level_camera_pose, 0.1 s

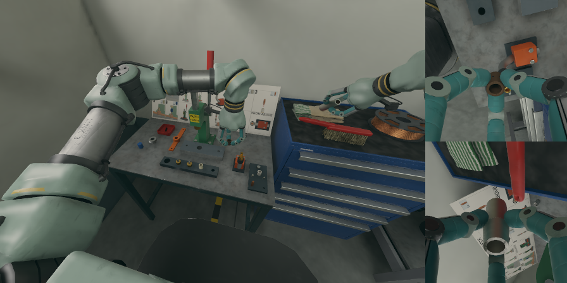R 452 259 492, -7 71 70, -84 33 -42, 20, tips 0 -17 145, 15 9 145, -16 10 145. L 62 366 403, -1 100 8, -4 -8 100, 13, tips 0 13 146, 13 -8 145, -13 -7 145. Base. Head 14 42. Camera 590, 0 67 74, 100 0 0
R613565373493571570416533458020t500500500i500500500m500500500 L516591351499600508496492600013t500500500i500500500m500500500 B500500500 E500500

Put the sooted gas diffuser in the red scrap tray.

R613565373493571570416533458005t499518491i477487484m525486484 L498592352498599517494483598000t500490495i489507493m511507494
